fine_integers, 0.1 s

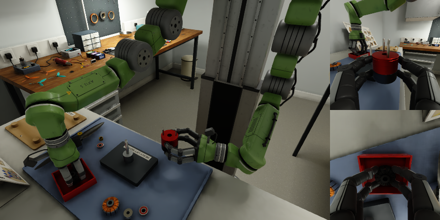R 621 -249 35, 0 0 -100, -24 -97 0, 26, tips 19 -20 145, 18 22 146, -18 21 146, -18 -20 145. L 369 -43 90, 29 -96 0, -96 -29 0, 50, tips 19 33 146, 18 -33 145, -18 -33 145, -18 34 146. Base. Camera 784 212 549, -69 -46 -56, -56 83 0
62078,-24877,3537,31181,-3749,-35,2611,1918,-2027,14549,1842,2185,14584,-1842,2059,14570,-1842,-1983,14546,36911,-4269,8960,14255,-10558,14227,4993,1884,3321,14610,1842,-3271,14533,-1842,-3272,14540,-1842,3370,14593,0,0,0

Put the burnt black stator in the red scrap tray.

62076,-24863,3604,31179,-3749,-49,1143,1784,429,13451,2142,-1515,12684,-1542,-1541,12670,-1542,1567,12646,36883,-4264,9015,14250,-10555,14233,3543,1879,-772,12868,1742,2232,11330,-1942,2131,11437,-1942,-2226,11696,2,3,1
